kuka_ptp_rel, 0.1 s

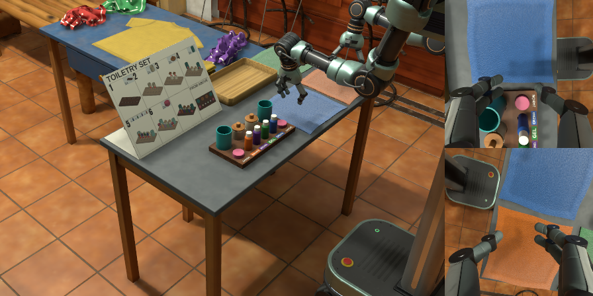R joints 6 -1 93 11 -98 -17, 452 -184 123, 0 21 -98, 95 31 7, 52, tips 0 -35 145, 12 34 146, -12 34 146. L joints 11 -9 83 7 -92 -3, 483 113 114, 2 -28 -96, -100 8 -5, 51, tips 0 35 145, 12 -34 146, -12 -34 147. Torso joints 862. Base. Camera -434 1508 1117, 54 -60 -60, -74 -67 1

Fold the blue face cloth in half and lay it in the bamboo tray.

R: PTP_REL {A1 0.74, A2 -1.03, A3 -1.61, A4 -0.70, A5 1.41, A6 3.02}
R: GRIP(51.7)
L: PTP_REL {A1 0.81, A2 -0.08, A3 -1.97, A4 0.40, A5 1.51, A6 1.17}
L: GRIP(52.2)
